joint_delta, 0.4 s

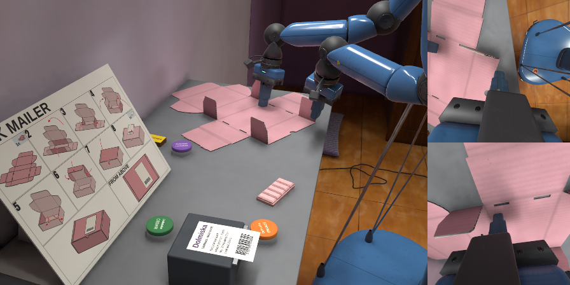R joints -25 24 59 8 -78 125, 539 28 17, 4 16 -99, -98 20 0, 0. L joints -25 -21 116 7 -78 -70, 333 69 50, 21 -23 -95, -97 4 -23, 0. Torso joints 739. Base. Camera -115 1183 575, 53 -71 -47, -80 -60 1

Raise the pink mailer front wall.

R513480524499489487500 L421504469484550483500 B500500500
